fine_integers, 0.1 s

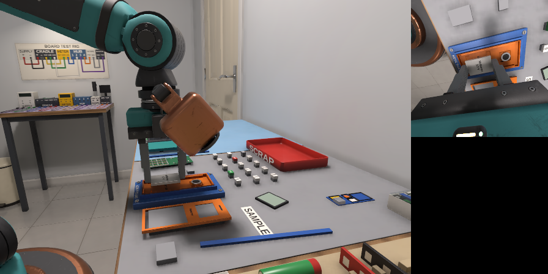R 522 -118 43, 0 0 -100, 99 11 0, 51. Camera 547 -539 211, 12 96 -24, 99 -13 -2
52158,-11804,4295,20971,23346,-19,5102

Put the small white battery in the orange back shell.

52171,-11678,4303,20953,23357,-19,4723
